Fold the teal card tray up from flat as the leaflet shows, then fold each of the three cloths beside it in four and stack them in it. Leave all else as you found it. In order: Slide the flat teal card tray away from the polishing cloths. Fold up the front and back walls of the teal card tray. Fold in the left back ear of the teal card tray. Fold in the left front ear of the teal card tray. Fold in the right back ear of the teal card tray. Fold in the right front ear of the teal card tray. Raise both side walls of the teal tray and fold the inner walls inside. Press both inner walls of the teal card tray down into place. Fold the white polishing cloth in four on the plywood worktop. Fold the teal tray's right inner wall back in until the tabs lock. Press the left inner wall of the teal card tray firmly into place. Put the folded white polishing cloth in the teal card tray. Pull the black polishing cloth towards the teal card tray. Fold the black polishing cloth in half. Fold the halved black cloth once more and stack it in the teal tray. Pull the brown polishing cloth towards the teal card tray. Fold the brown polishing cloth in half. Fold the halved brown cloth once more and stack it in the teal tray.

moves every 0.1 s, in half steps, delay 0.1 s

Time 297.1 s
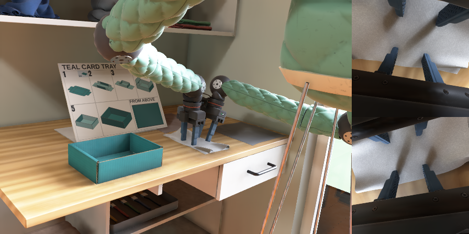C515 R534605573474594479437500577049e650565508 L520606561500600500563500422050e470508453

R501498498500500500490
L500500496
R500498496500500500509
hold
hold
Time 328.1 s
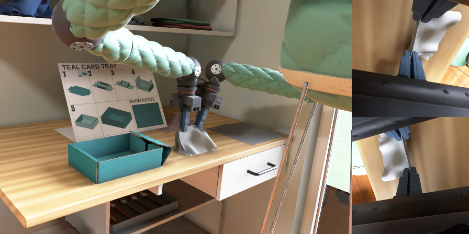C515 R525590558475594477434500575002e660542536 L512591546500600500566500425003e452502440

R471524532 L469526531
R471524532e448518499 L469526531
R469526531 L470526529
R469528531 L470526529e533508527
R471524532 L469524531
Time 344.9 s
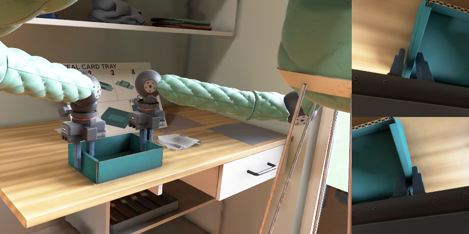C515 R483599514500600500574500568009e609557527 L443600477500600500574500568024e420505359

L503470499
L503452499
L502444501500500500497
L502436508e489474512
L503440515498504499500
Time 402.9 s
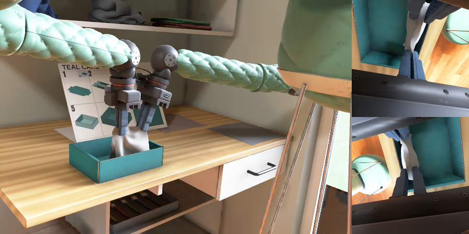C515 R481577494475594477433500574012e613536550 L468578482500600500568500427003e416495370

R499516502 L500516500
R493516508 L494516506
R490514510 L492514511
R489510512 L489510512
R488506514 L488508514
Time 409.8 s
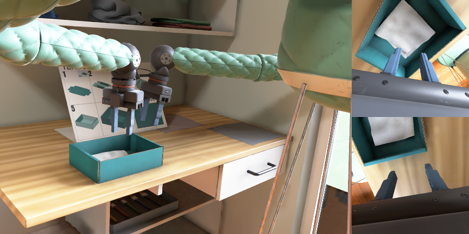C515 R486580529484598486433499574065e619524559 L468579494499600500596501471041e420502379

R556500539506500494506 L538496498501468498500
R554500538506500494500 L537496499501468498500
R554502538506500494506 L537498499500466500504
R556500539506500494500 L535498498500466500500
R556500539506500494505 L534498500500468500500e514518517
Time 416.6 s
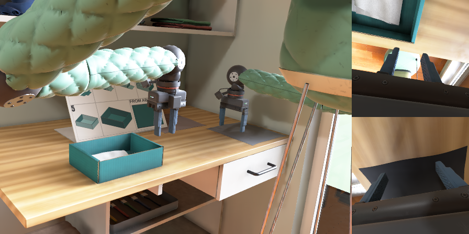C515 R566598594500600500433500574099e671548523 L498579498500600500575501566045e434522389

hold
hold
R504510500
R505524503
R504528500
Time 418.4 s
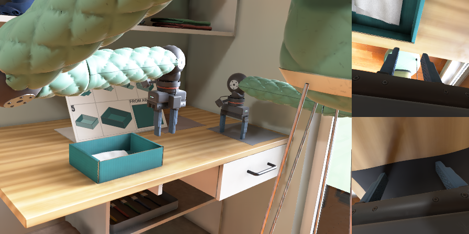C515 R567606595500600500433500574099e671549522 L498579498500600500575501566045e435522389

R469498469e467518494
R464498465
R464498462
R462498461
R461498463
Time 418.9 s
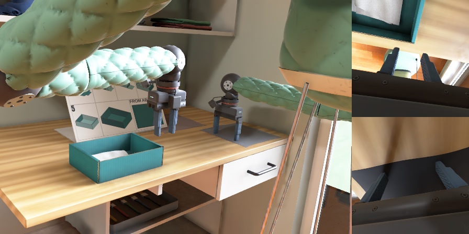C515 R559606587500600500433500574099e666553520 L498579498500600500575501566045e435522389

R463498464
R461498463
R460498460e459520492
R461498463
R460498460
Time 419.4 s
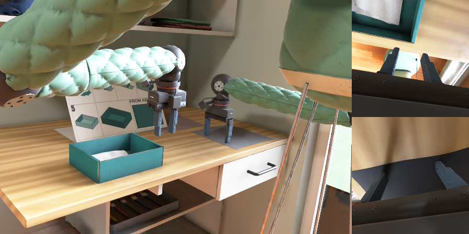C515 R548606578500600500433500574099e660557518 L498579498500600500575501566045e435522389

R463498464
R463498464
R461500463
R462500461
R464498462e458518489
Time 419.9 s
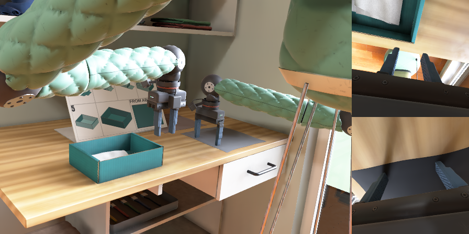C515 R537606568500600500433500574099e651561515 L498579498500600500575501566045e435522389

R463498464
R459500462
R461500463
R464500462
R462500461
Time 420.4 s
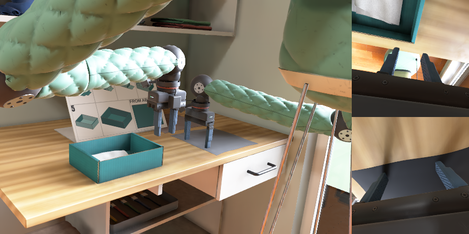C515 R527606560500600500433500574099e644564513 L498579498500600500575501566045e435522389

R462500461
R464500465
R471500470
R478500477e467510489
R484500483
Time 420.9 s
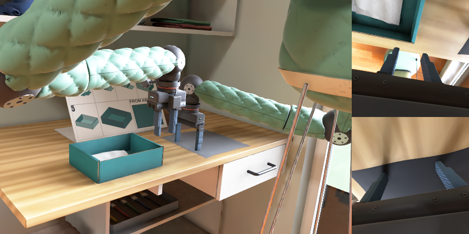C515 R518606551500600500433500574099e637567511 L498579498500600500575501566045e435522389

R492500489
hold
hold
hold
R501488498
R501474498500500500494
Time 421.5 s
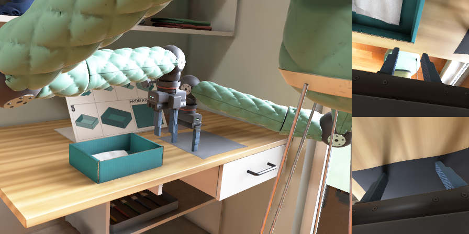C515 R516606549500600500433500574099e635568509 L498579498500600500575501566045e435523389

R502466505500490500496
R502464513501478498494
R503468524501470498500
R502474535500466500488
R500478541499464502500
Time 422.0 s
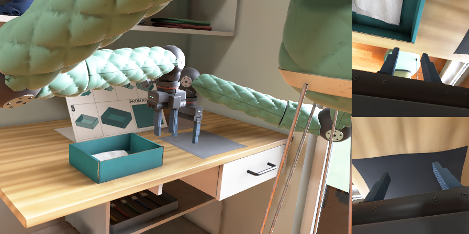C515 R516599552501600500424500564088e635564515 L498579498500600500575501566045e435523389

R499486540500466500495
R500490538500464500500
R499494531500464500496
R501496528500464500500e491478529
R500496525500464500495
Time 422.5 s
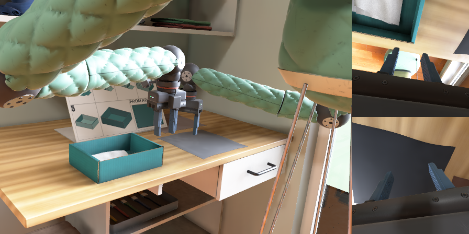C515 R516596564501600500406501533073e636555529 L498579498500600500575501566045e435522389

R500496525500466500500
R498496524500466500496 L503498499
R498496524500464500500 L511498508
R498496524500464500496 L524498520
R500496525499466502500 L540500531
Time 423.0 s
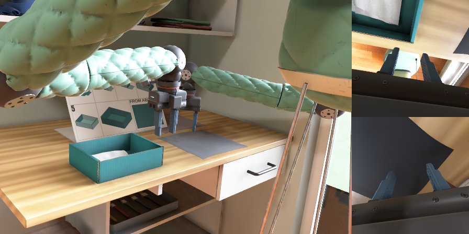C515 R515596570501600500400501504064e636550535 L499579499500600500575500566045e435523390

R501496523499466502496 L552502539
R500496525502464501500 L558504548
R499496522502464501496 L559506550e538510568
R500498521500466500500 L562508549e543510568
R499496522500466500497 L564510550e547512569
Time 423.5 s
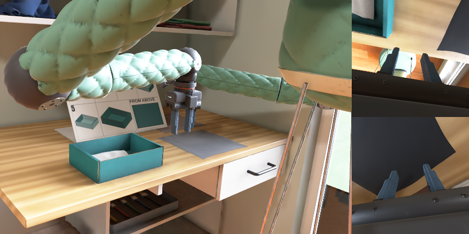C515 R515596577500600500404500471052e637544542 L512581510500600499575501566045e444526405

R500502521500464500500 L561514551e551514566
R500502521500466500500 L558516548e550512559
R502500513500480500500 L537510529
R501498503
L499498497
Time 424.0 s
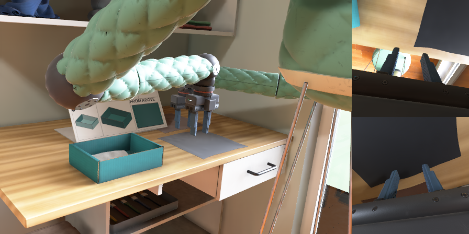C515 R515597583501600500416500445049e636539546 L527584523500600499575501566045e455529419

L500496496
hold
hold
R502500508500488500497 L525510520
R501504514500478500496 L549520540
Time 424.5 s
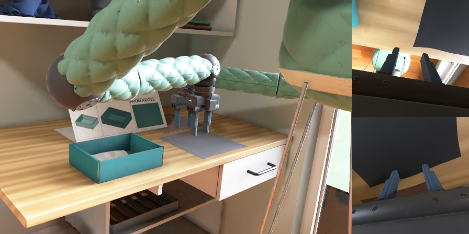C515 R515597583501600500416500445049e636539546 L527585523500600500575500566045e455529419

R501504514500480500500 L563526552
R502502508500486500500 L557526551e557508558
R502496501502492501500 L555528550e558504556
R499494497 L553528549503500499500e562506554
L551526544e563506548
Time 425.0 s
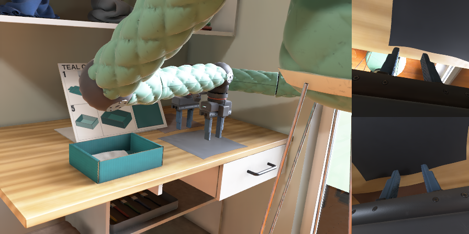C515 R516599586500600500425500434045e636537548 L541592536500600499575501566045e469532432

L544526537e557504542
L530518528
L522512519
L511504508
hold
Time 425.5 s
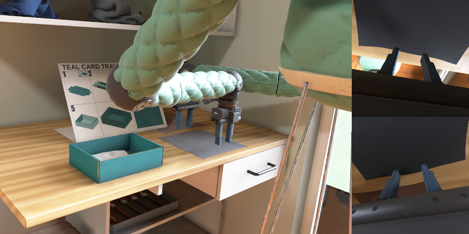C515 R516599586500600500425500434045e636537548 L551599545500600500575500566045e481533440

hold
hold
R501512498 L498510504
R503526499 L496522507
R502528496 L498526504
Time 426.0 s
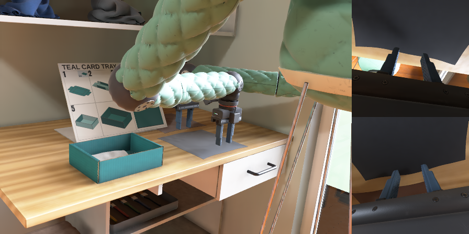C515 R516600586500600500425500434045e636537548 L551600546500600500575500566045e481533441

R501522498e483514489 L500522500
R499512497 L502514496
R500506496 L502506496
R501500498 L502502496
R501500498 L501500498
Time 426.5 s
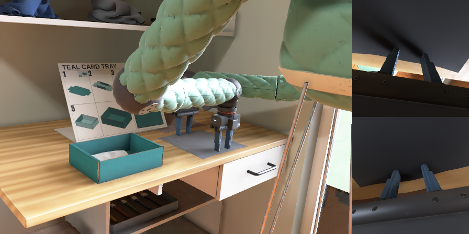C515 R516606586500600500425500434045e635539546 L551605547500600500575500566045e483535441

L499500497
hold
L499498497500498500500
hold
hold
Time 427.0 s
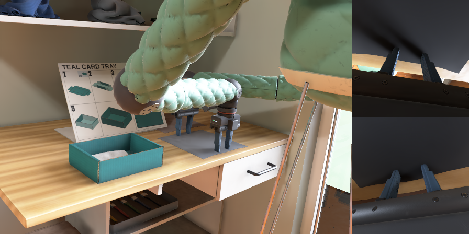C515 R516606586500600500425500434045e635539546 L551606547500600500575500567045e484535441

R501498498500500500490 L499498497500500500490
R501498498500500500490 L499498497500500500490
L501498498500500500490
R499498497500500500503
R499498497500500500493 L502498496500500500492
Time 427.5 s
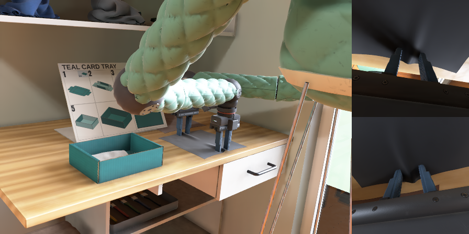C515 R516606586500600500425500434035e635539546 L551606547500600500575500567035e484535441

hold
R502498496500500500490 L499500497
hold
R501498498500500500503
R501498498500500500493 L499498497502500501492
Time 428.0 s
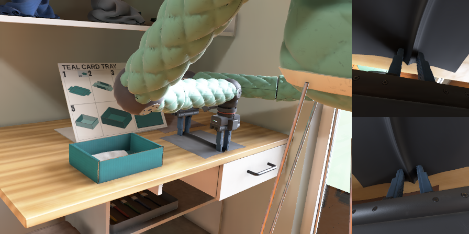C515 R516606586500600500425500433027e635539546 L551606547500600500575500567027e484535441

hold
R501498498500500500492
hold
R499498497500500500490 L501500498500500500492
R499498497500500500490
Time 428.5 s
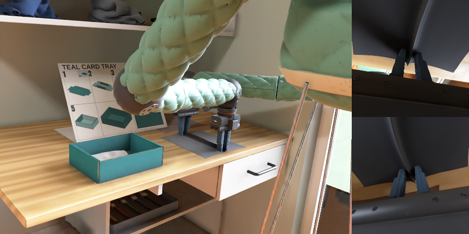C515 R516606586500600500425500433012e635539546 L551606547500600500575500567012e484535440

R499498497500500500504
hold
R501498498500500500495 L499498497500500500494
R501498498500502500493 L499498497500500500494
R501498498500502500493 L499500497500500500495
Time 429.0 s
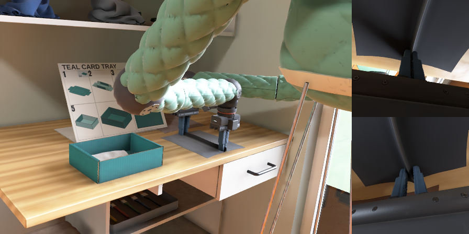C515 R516606586500600500425500433013e635539546 L551606547500600500575500567002e484535441

R500498496500500500495
hold
hold
R501498498
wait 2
R501490498 L502490496
R501480498 L502478496
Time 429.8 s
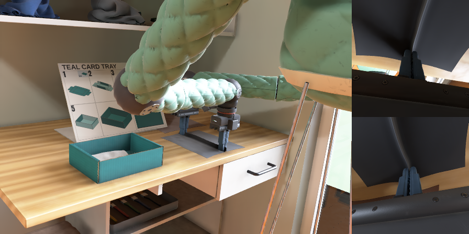C515 R516606586500600499425500434002e635539546 L551606547500600500575500567002e484535440

R501466498 L501466498
R499456497 L499458497e494482515
R499454497 L500456496
R499456497 L502456496
R501456498 L501456498
